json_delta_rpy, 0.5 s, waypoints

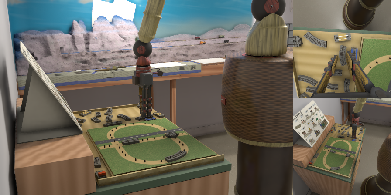R 532 -96 43, 1 0 -100, -38 92 0, 32. Base. Camera 595 1295 468, -5 -97 -25, -100 6 -3

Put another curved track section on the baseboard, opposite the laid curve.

{"arm": {"position": {"x": 0.0, "y": 1.4, "z": -9.8}}, "base": {"forward": 0.2, "left": -0.1, "turn_left": 0.0}}
